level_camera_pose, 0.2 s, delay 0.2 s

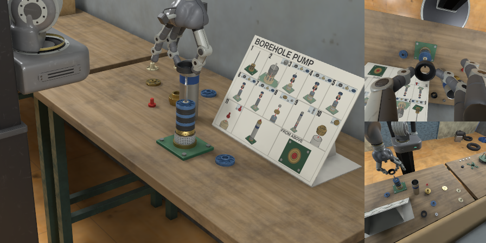R 22 550 1491, 0 100 0, -69 0 72, 47, tips 0 -37 176, 30 94 176, 0 34 178, -30 95 176. Base. Camera 806, 1 44 90, 100 -2 0
R505637623500600500431500572047t500500500i500500500m500500500r500500500 B500500500

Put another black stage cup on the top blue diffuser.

R506648623500600500431500572033t500511497m500484496
